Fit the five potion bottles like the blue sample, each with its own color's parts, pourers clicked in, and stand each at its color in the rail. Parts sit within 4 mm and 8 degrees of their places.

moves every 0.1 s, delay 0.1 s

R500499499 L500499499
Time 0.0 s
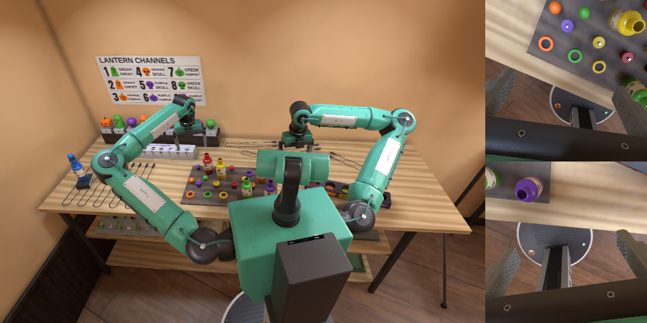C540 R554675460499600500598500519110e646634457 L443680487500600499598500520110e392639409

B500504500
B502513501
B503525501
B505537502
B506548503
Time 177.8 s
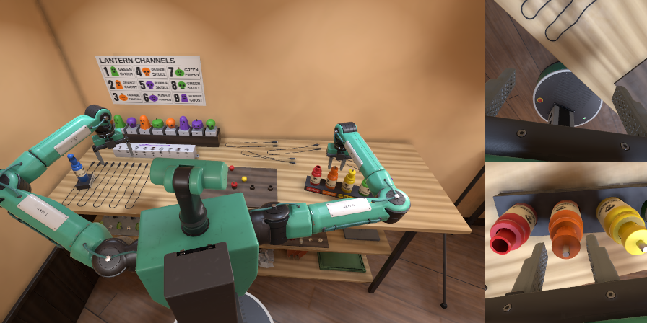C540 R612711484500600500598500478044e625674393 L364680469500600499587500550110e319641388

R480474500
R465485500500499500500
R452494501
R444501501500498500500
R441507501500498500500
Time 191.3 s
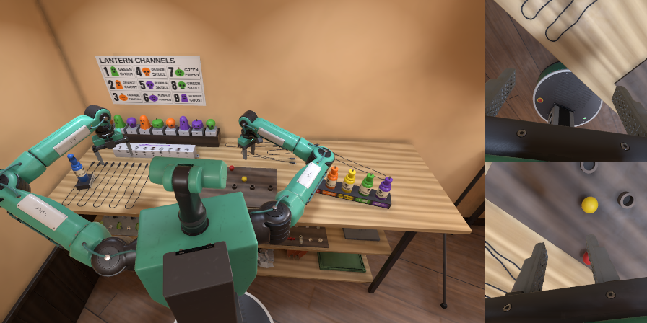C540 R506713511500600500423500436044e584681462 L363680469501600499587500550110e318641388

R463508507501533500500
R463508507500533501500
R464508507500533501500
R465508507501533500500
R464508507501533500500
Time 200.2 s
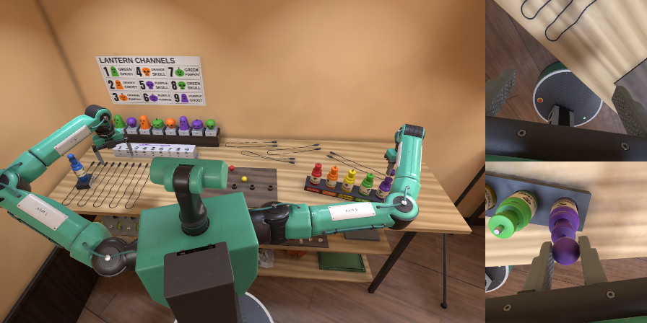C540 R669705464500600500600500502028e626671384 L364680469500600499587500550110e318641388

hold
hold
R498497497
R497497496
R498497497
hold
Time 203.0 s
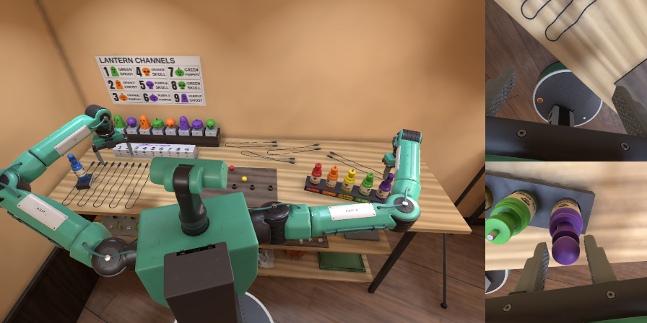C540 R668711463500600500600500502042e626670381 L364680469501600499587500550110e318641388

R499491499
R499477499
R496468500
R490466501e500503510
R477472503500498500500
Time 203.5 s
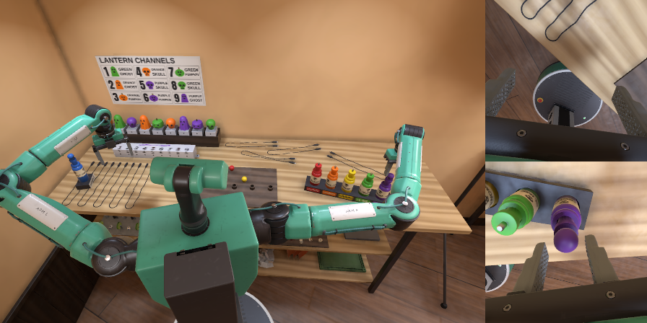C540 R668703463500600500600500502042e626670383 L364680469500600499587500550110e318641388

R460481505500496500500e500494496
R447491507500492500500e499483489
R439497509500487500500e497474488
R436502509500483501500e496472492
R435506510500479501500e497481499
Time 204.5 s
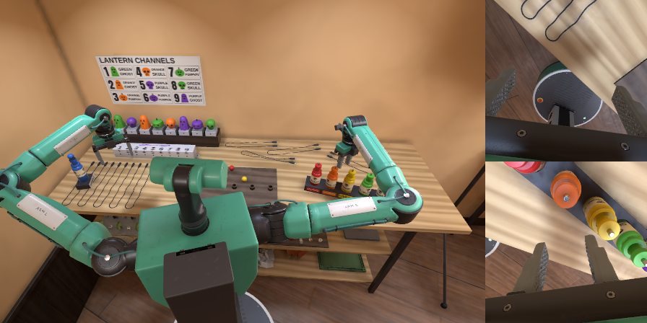C540 R612699474501600500585499553042e625661383 L364680469500600499587500550110e318640388

R436511509500476501500
R437511510500476501500
R437512510500476501500
R437512510500476501500
R437511510500476501500e483536555
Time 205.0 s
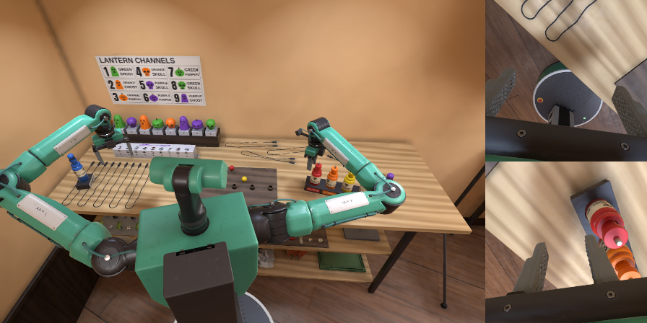C540 R577706480501600500553500585042e624673403 L364680469500600499587500550110e318640388

R437510510500476501500e477534555
R437510509500476500500e472528555
R437512509500477500500e471515551
R437511510501477501500e470503547
R437510510501476501500e466498546
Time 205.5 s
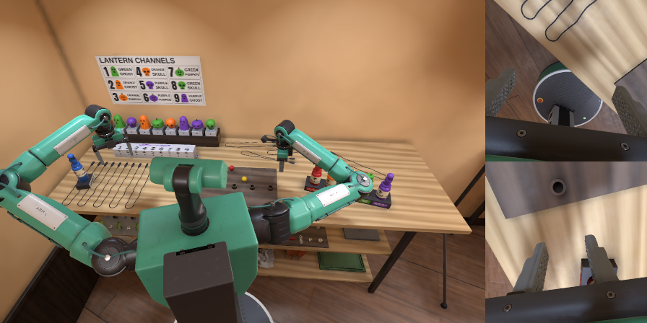C540 R540713487501600500507500600042e608689437 L364680469500600499587500550110e318641388

R437510509500476501500e463495545
R437511509500476501500e460497543
R438511510500477500500e457496541
R438511510500477500500e453497539
R438512510500476501500
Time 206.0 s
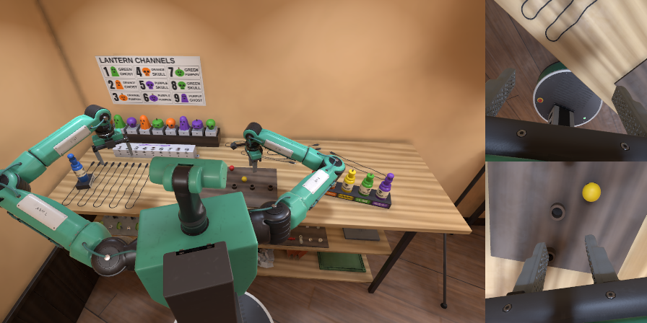C540 R509718493501600500466500594042e591687456 L363680469501600499587500550110e318640388

R439512510500476501500
R439513510501477501500
R438514510501479501500
R439515510500481501500
R441517510500485501500
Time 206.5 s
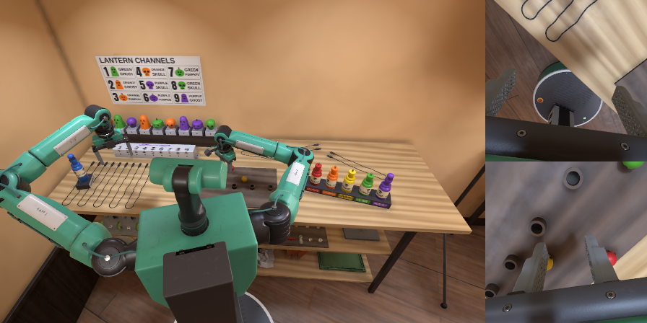C540 R475726499501600500430500571042e562689473 L363680469501600499587500550110e318641388

R444519509501490501500
R455521507501494501500
R471521505
R486516503
R497508501
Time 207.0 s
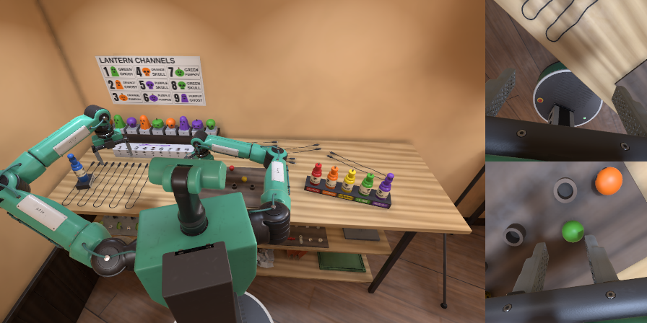C540 R448736504501600500418501557042e537693478 L363680468501600499587500550110e318641388

hold
hold
R501499500
hold
hold
R503499500
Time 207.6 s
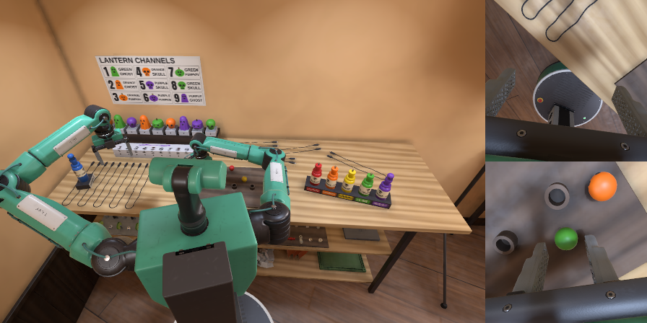C540 R447738504500600500418500558042e536694478 L363680468501600499587500550110e318641388

hold
hold
hold
R501511500
R501522501
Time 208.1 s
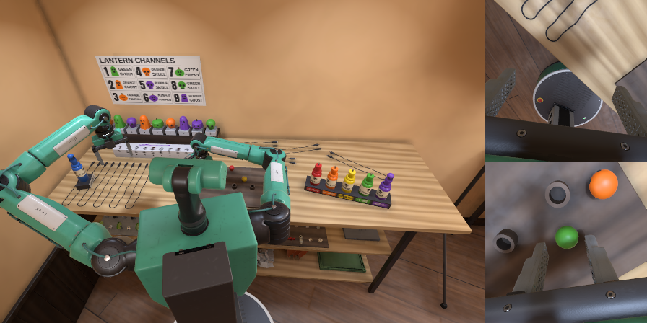C540 R447738505500600500418500558042e536694478 L363680468501600499587500550110e318641388

R501522500
R501514499
R501507499
hold
hold
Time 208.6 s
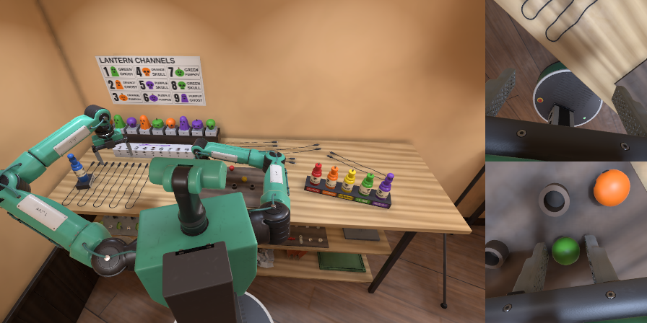C540 R447747505500600500418500558042e537699478 L363680468501600499587500550110e318641388

R501499499500499500460
R501499499500499500460
R501499499500500500461
hold
hold
hold
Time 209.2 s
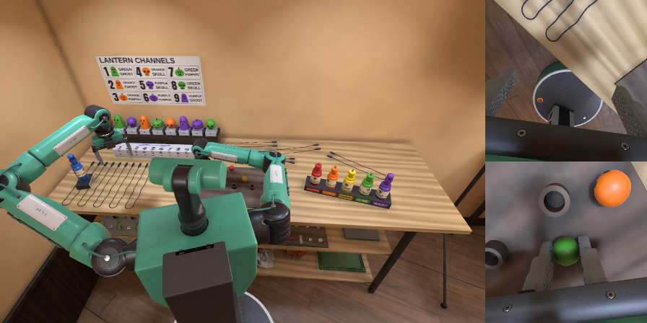C540 R447747505500600500418500557028e536699478 L363680468501600499587500550110e318641388

R506486499
R513474498500501500500
R528468495500504500500
R544469492500507500500
R555472491500511500500
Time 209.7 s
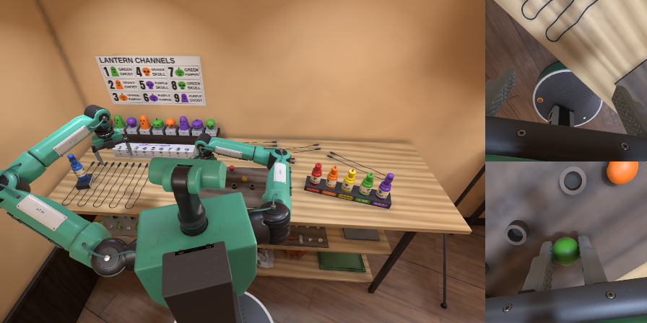C540 R459735503500600501421499562028e547693477 L363680468501600499587500550110e318641388

R560476490499515500500
R562479490499519500500
R562482490499522500500
R563484490499524500500e554490474
R563484490500524499500
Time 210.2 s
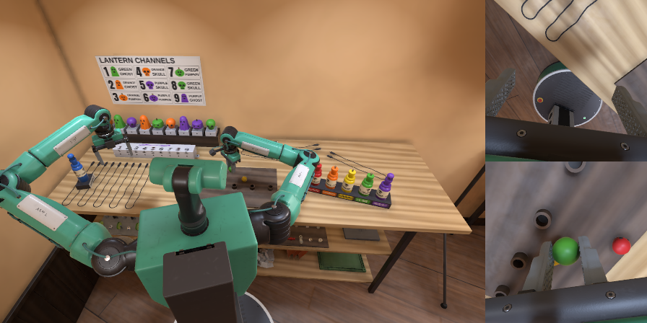C540 R488725498499600500444499583028e571690469 L363680468501600499587500550110e318641388

R563485489500523499500
R563486489499523499500
R564487489499524500500
R563487490500524500500
R563487490500523500500
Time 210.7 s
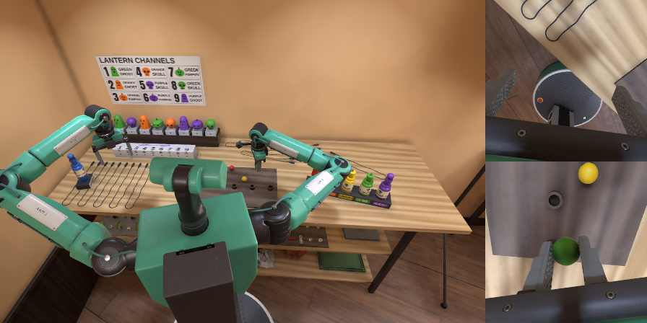C540 R522718492500600500485499599028e598685449 L363680469501600499587500550110e318641388

R562486489499523499500
R562486489499523499500
R562487490500523500500
R562487490500523500500
R562486489500523499500
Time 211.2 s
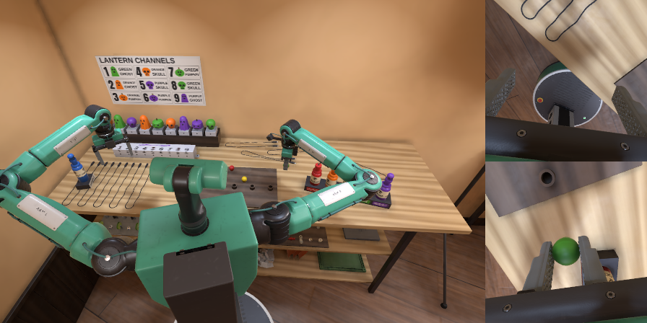C540 R556711487499600500529500596028e616680423 L363680469501600499587500550110e318641388

R562486489500523499500
R561487490500523499500
R561487490500523499500
R562486490500523499500
R562487489500523500500
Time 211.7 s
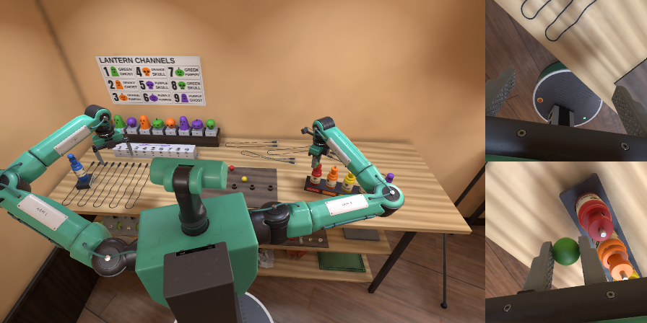C540 R590704481500600500567500575028e624675400 L364680469501600499587500550110e318641388

R562488489500523500500e504499479
R562489490500523499500
R561490490500522499500
R562492489500520499500
R561494490501517499500
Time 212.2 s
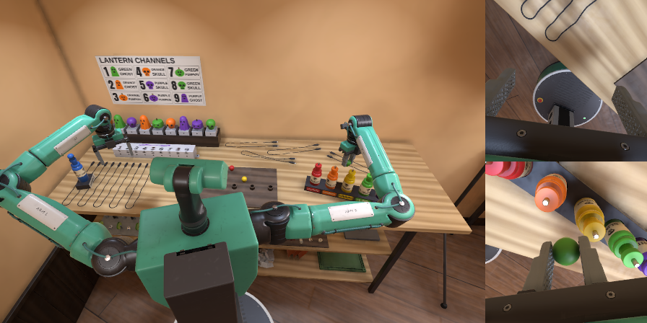C540 R624699475499600500592501540028e626674388 L364680469501600499587500550110e318641388

R557499490500511499500
R550505492500507499500e500502500
R534513495
R517517497
R506511498
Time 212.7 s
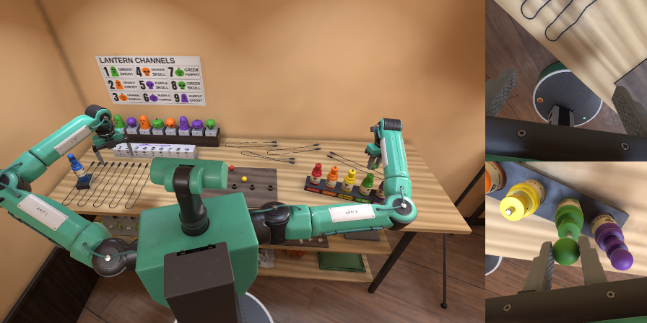C540 R650703471499600500597501525028e626673385 L364680469500600499587500550110e318641388

R501503499
hold
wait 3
R498498499
R497498498
R497498498
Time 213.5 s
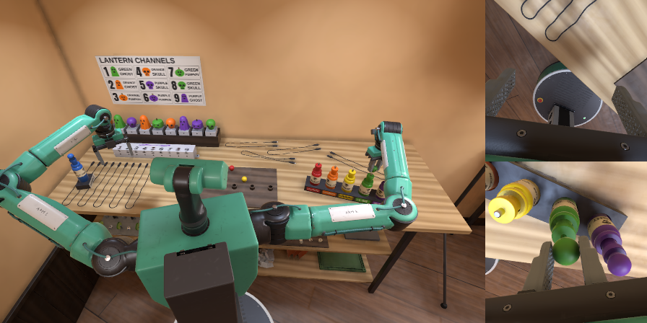C540 R650705471500600500597500525028e626673384 L364680469500600499587500550110e318641388

hold
hold
hold
R499500498
R499501497
R500502497
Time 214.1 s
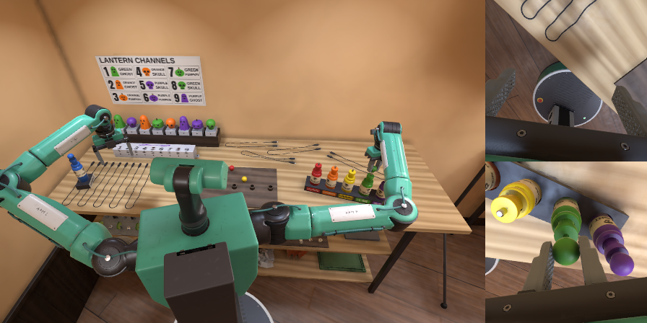C540 R650705470500600500597500525028e626673383 L364680469501600499587500550110e318641388

R500503498
R499503499
R499503499
R499504499
R499504499
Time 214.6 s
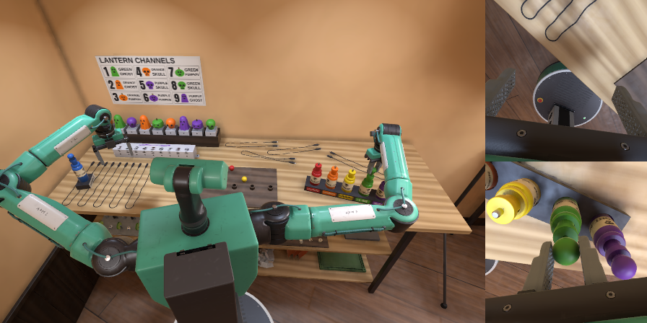C540 R650707470500600500597500525028e626673382 L364680469501600499587500550110e318641388

R499503499
R499503499
R499503498
R499503498
R499502499
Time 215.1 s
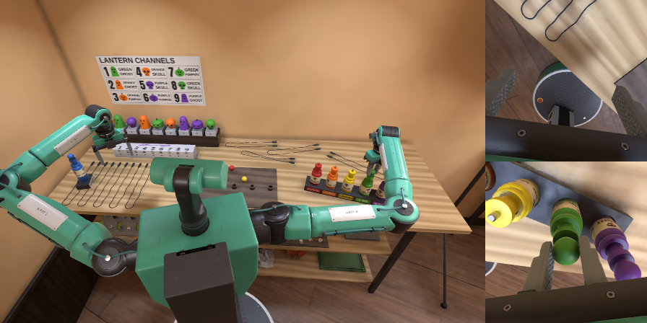C540 R650710470500600500597500525028e626672382 L364680469501600499587500550110e318641388

hold
hold
R500499499500501500514
hold
hold
hold
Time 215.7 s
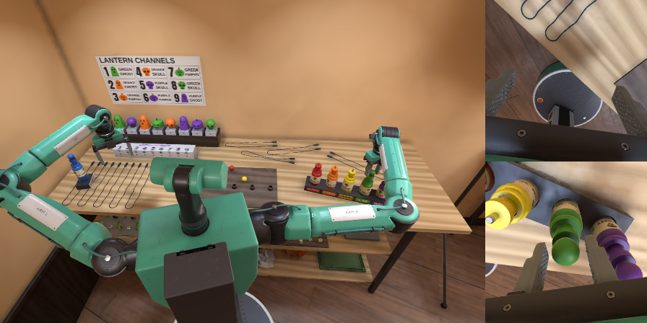C540 R650711470500600500597500524042e626672382 L364680469501600499587500550110e318641388

R499493498
R499480498
R497469500500499500500
R491465501500498500500
R481469503500495500500
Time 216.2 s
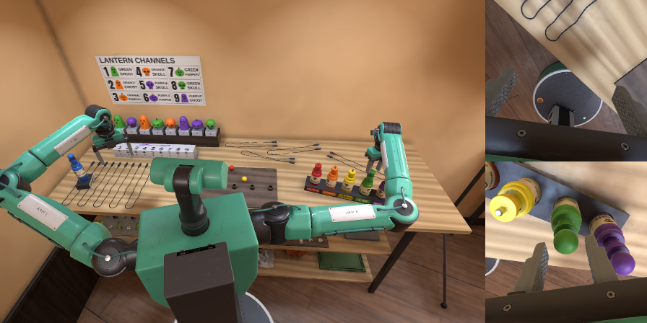C540 R650703470500600500597500525042e626672383 L364680468500600499587500550110e318641388

R466480505500487499500e500505510
R455491507500478500500
R455498507500472500500
R459502506500469500500
R463504506500467501500
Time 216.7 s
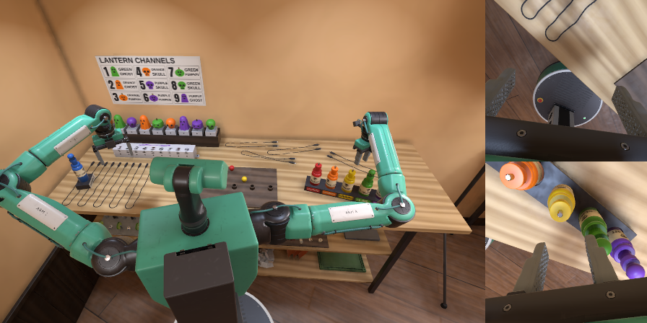C540 R632695474501600500585499553042e626674387 L364680469501600499587500550110e318641388

R466505505500467501500
R467505505500467501500
R467506505500467500500
R467506505500468500500
R467506505500468501500
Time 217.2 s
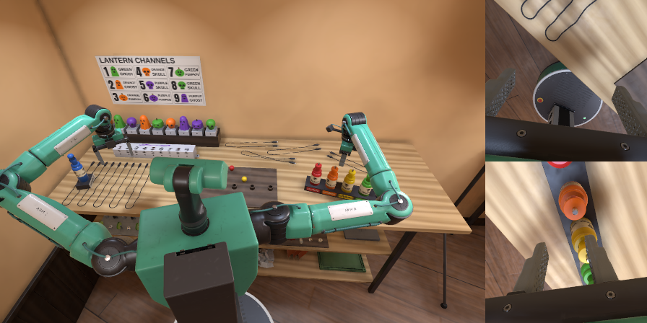C540 R613698478500600500538500593042e626674391 L364680469500600499587500550110e318641388

R467507505500467501500
R467507505500467500500
R467507505500468500500
R467508505500468501500
R468508505500468501500
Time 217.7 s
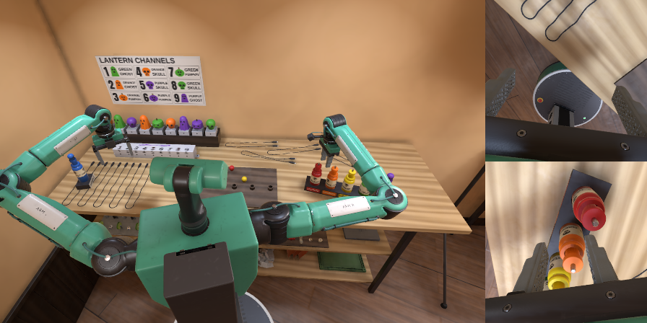C540 R596702482501600500477500597042e625675397 L364680469500600499587500550110e318641388

R468508505500467500500
R468508505500467500500
R468508505500468501500
R467508505500468501500
R467508505501468500500
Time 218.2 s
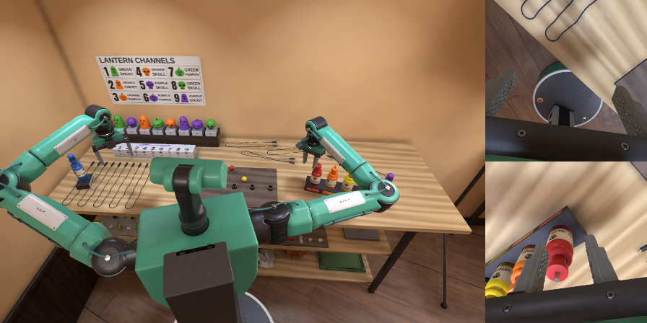C540 R578707485500600500425500566042e623677407 L364680469501600499587500550110e318641388

R468508505501467500500
R468508505500467501500e491503522 Le501500502
R468509505500468501500
R468508505500468500500
R468509505500467500500
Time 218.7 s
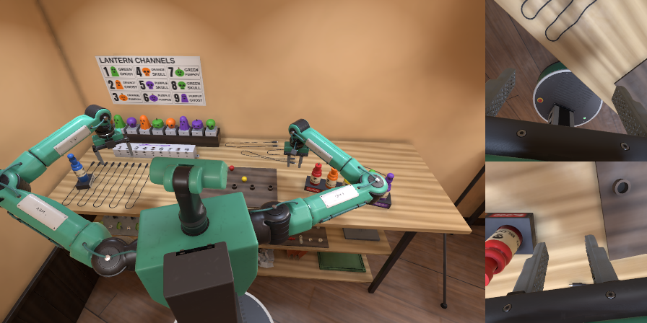C540 R559713489500600500400500504042e617680422 L364680469501600499587500550110e318641388

R468508505500467500500
R468509505500468501500
R468509505500468501500
R468509505500468500500
R468509505500467500500
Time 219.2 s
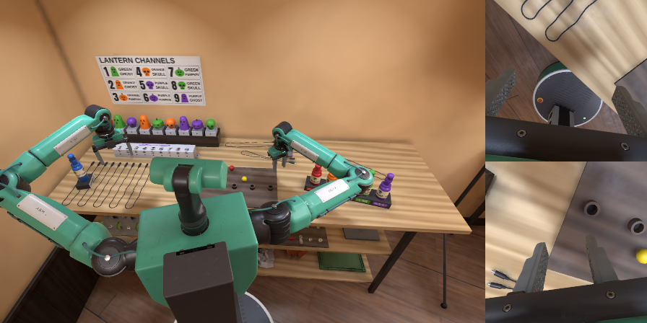C540 R542718493500600500417500445042e610684435 L364680469501600499587500550110e318641388

R468510505500467501500e483505523
R469510505501468501500
R469509504501468500500
R468511505500467500500
R466512506500467500500
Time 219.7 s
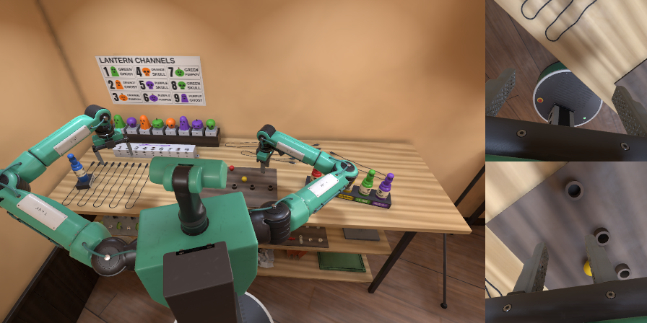C540 R526723496500600500459500409042e602686445 L363680468501600499587500550110e318640388

R463515506500469501500
R458519507500473501500
R459522507500479500500
R469522505501488500500
R482518502
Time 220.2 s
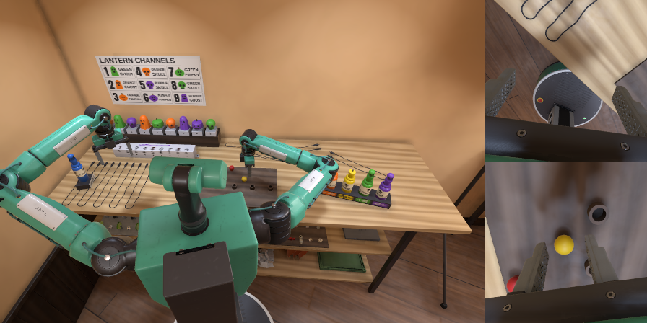C540 R505733500500600500511499401042e587692458 L363680469501600499587500550110e318640388

R494509500
hold
hold
R500499499500500500500
R500503499
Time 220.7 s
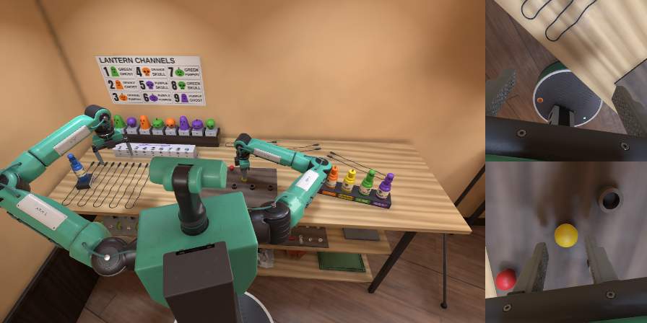C540 R501738501500600500514500401042e583695460 L363680468501600499587500550110e318640388

R501514499e501503499
R502521499
R502519499
R501512499
R500505499
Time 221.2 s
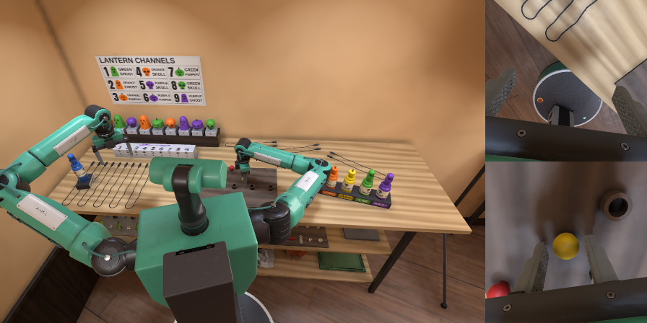C540 R501746501500600500514500401042e584697460 L363680469501600499587500550110e318641388

hold
hold
R500499499500500500460
R500499499500500500460
R501499499500500500466
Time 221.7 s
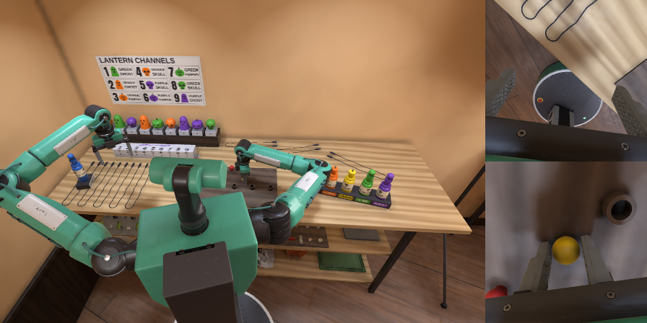C540 R501747501500600500514500401029e584697459 L363680468501600499587500550110e318641388

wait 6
R501500499
hold
hold
R505487498
R511474495500499500500
R525466489500496500500
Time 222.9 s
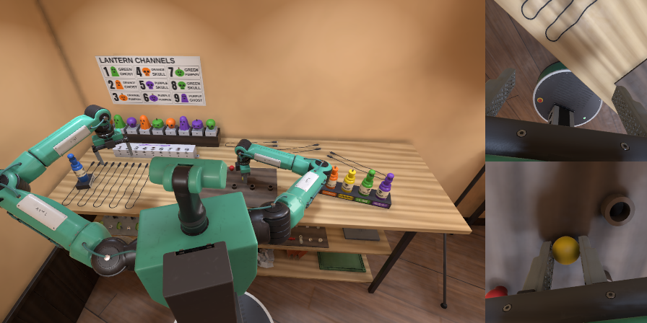C540 R502745501500600500514500401028e585697459 L363680469501600499587500550110e318641388

R539466483500494500500
R550469479500490500500
R554472478499487500500
R556475478499485500500
R557477479499485500500
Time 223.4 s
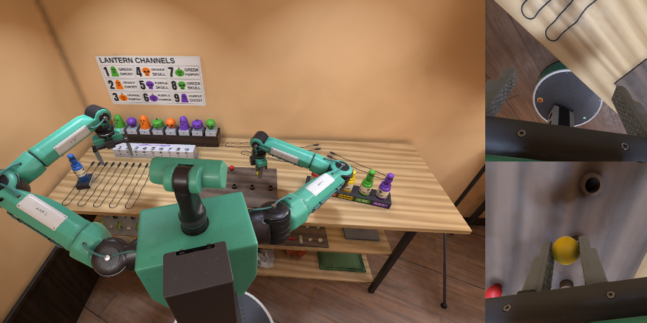C540 R523729492500600501529501404028e602688445 L363680468501600499587500550110e318641388

R558479481500485500500
R558480482500485500500
R559481483499485499500
R560481486499485499500
R560482488500485500500
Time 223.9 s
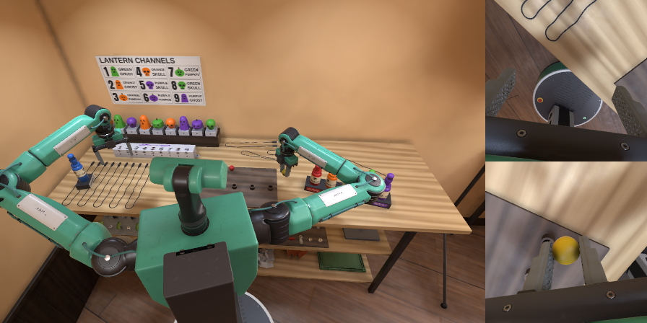C540 R557717481500600500557500418028e621678411 L364680468501600499587500550110e318641388

R560482490500485500500
R561482493500485499500
R561483495500485499500e506496472
R561484497500485500500
R561485498500485500500
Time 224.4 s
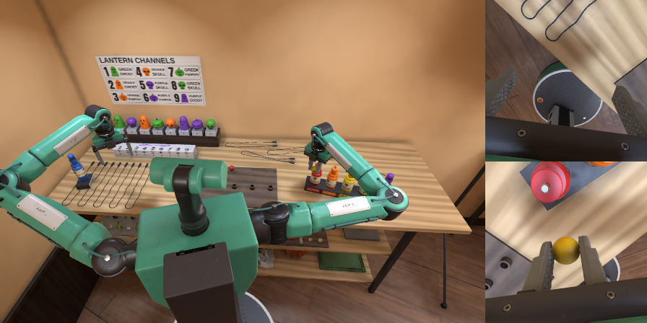C540 R587708477500600500576500435028e625674394 L364680468501600499587500550110e318641388

R561486500500485499500
R561487501500486499500
R557490502500490499500
R550496502500494499500e500503503
R536504502
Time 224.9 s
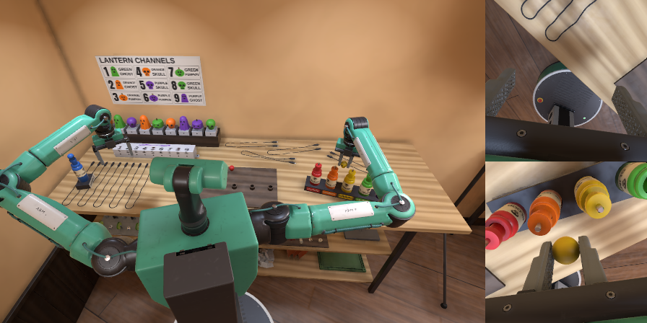C540 R620702477499600500590501456028e626673387 L364680469501600499587500550110e318641388

R520509502501499499500
R508507501
hold
R499499499500500499500
hold
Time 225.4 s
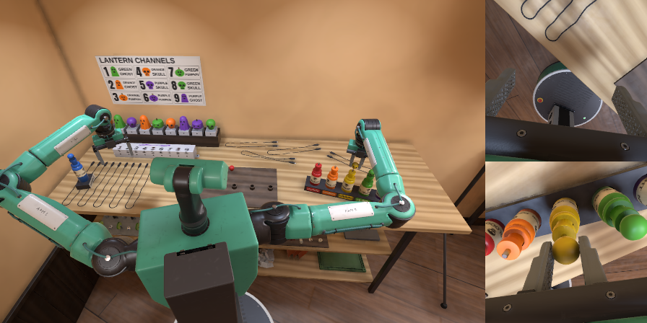C540 R632705477500600500591500458028e626673387 L364680469501600499587500550110e318641388

hold
R498500499
R496502498
R497503498
R499503499
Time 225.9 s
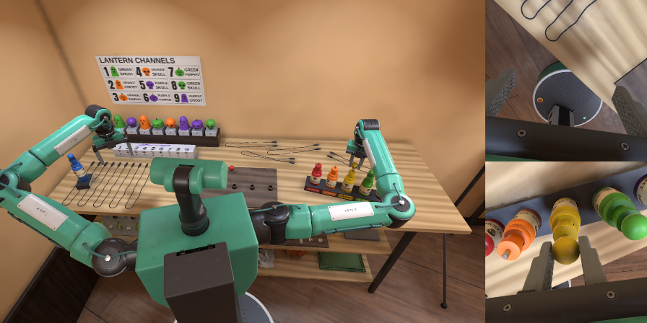C540 R631705477500600500591500459028e626673387 L364680469500600499587500550110e318641388

R499503499
R499503499
R499503499
R499503499
R499503499
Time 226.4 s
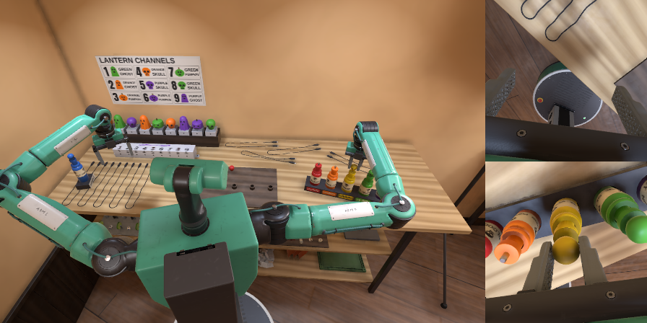C540 R631708477500600500591500459028e626673386 L364680469501600499587500550110e318641388

R499503499
R500503499
R500503498
hold
R499500499
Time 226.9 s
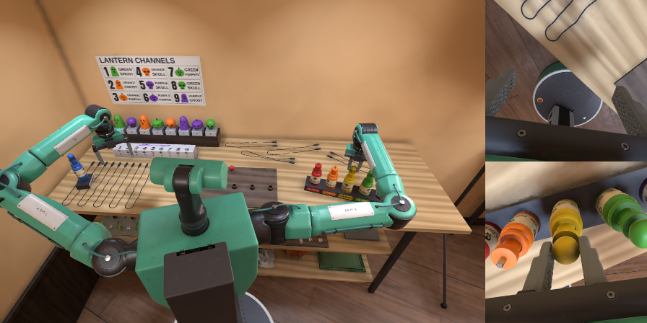C540 R631710477500600500591500459028e626673386 L364680469501600499587500550110e318641388

hold
hold
R499500499500500500514
hold
hold
hold
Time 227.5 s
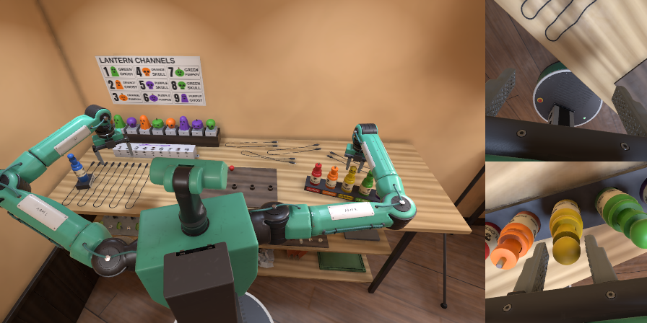C540 R631711477500600500591500458042e626673386 L364680469501600499587500550110e318641388

R499496498
R499485498
R499473499
R494467500
R487468500
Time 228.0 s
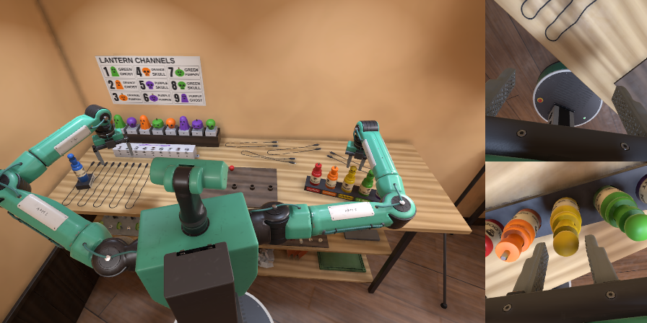C540 R631705477500600500591500459042e626673387 L364680469500600499587500550110e318641388

R471477502500501500500
R455487504500502500500
R444495504500503500500
R439500505500505500500
R437505505500507501500
